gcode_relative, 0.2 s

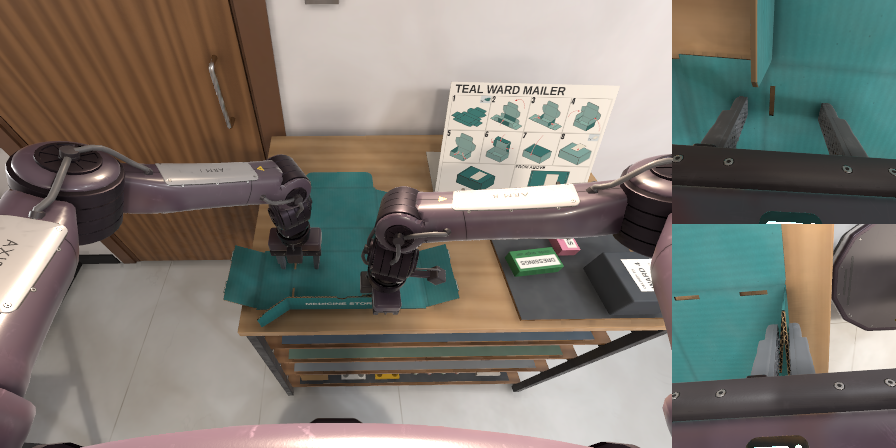R 408 -93 52, 9 -1 -100, -100 0 -9, 9. L 517 87 15, 1 0 -100, 0 -100 0, 70. Base. Head 0 53. Camera 127 -2 688, 60 0 -80, 0 -100 0

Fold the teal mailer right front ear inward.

T1 G91 G1 X2.4 Y-2.1 Z0.1 A-0.1 B0.1 C0.0 S41.7
T2 G91 G1 X0.3 Y0.6 Z-0.3 A0.0 B0.0 C0.0 S69.9
M100 (base) 0.0 0.1 0.1
